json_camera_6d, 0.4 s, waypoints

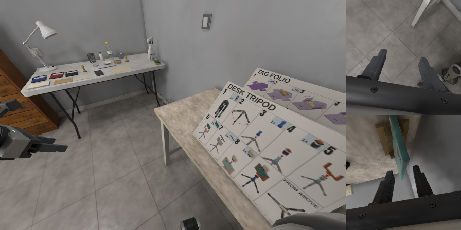R 835 283 268, 57 82 4, 72 -53 45, 35. L -390 99 384, 21 34 92, 91 27 -31, 60. Base. Head -14 41. Camera 1237, 0 -75 -66
{"right": {"position": [0.835, 0.283, 0.268], "rotation": [-0.384, 0.229, 0.894, 0.725, -0.525, 0.446], "gripper": 0.035}, "left": {"position": [-0.390, 0.099, 0.384], "rotation": [0.358, -0.899, 0.252, 0.910, 0.274, -0.312], "gripper": 0.060}, "base": [0.000, 0.000, 0.000], "head": [-0.244, 0.720]}

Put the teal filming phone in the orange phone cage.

{"right": {"position": [0.849, 0.304, 0.268], "rotation": [-0.384, 0.230, 0.894, 0.724, -0.526, 0.446], "gripper": 0.035}, "left": {"position": [-0.390, 0.099, 0.384], "rotation": [0.358, -0.899, 0.253, 0.910, 0.274, -0.312], "gripper": 0.060}, "base": [0.000, 0.000, 0.000], "head": [-0.244, 0.720]}
